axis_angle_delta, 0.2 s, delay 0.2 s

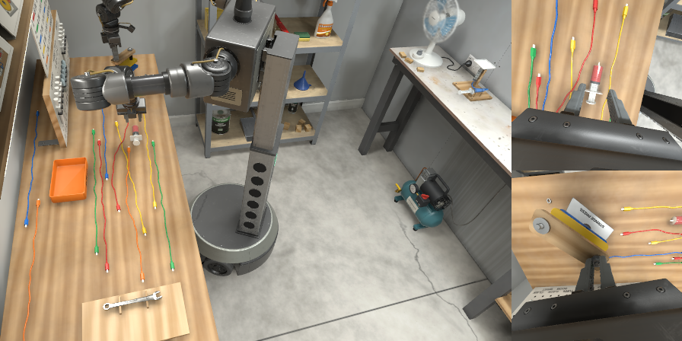R 633 -97 1063, 0 -1 -100, -63 78 -1, 12. L 438 166 963, 16 -30 -94, -89 -46 0, 40. Base. Camera -222 1304 2050, 7 -68 -73, -97 -22 12

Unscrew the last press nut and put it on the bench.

right position: 0.1 0.1 0.0; rotation: 0.00 0.00 1.00 55.6; gripper: 0.7
left position: 0.0 0.0 0.0
base: 0.0 0.0 0.0
